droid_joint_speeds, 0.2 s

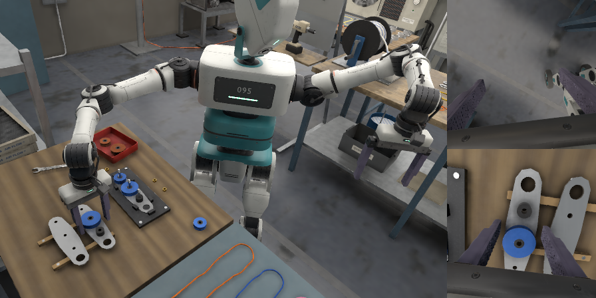R joints 79 50 -75 70 -99 93 -32, 550 -389 36, 0 0 -100, 77 -64 0, 70. L joints -12 125 18 96 124 -90 16, 398 429 242, 0 0 -100, 0 -100 0, 128. Torso joints 371. Base. Camera 1155 -7 845, -79 -3 -61, -11 99 9

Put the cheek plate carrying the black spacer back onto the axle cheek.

[-0.08, -0.01, -0.02, -0.03, -0.02, -0.09, -0.01, 0.76, 0.00, 0.00, 0.00, 0.00, 0.00, 0.00, 0.00, 0.00, 0.000, 0.000, 0.000, 0.00]
